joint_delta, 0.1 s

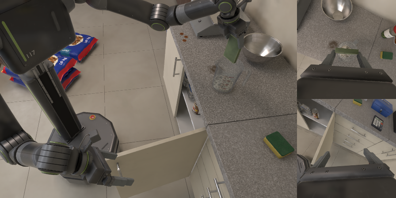R joints 32 14 99 43 -90 123, 627 -152 535, 47 52 -71, 88 -32 35, 110. L joints 57 38 64 11 -105 51, 684 513 639, 26 37 -89, 88 -47 7, 69. Torso joints 795. Camera 836 -287 1175, -37 50 -79, 80 60 0

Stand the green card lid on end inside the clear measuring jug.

R500500501500500500500 L514470468432534459498
